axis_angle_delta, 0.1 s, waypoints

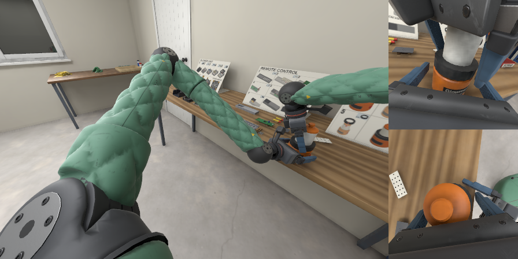R 753 37 76, 8 -45 -89, -98 -18 0, 100. L 750 36 42, 84 -52 -17, -52 -85 1, 110. Base. Camera 128 63 426, 62 57 -54, 67 -74 -1

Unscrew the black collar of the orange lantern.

right position: 0.1 -0.1 -0.2; rotation: 0.13 -0.52 0.84 0.7; gripper: 6.0
left position: 0.0 0.1 0.0; rotation: 0.48 0.05 0.88 0.6; gripper: 7.0
base: 0.0 0.0 0.1
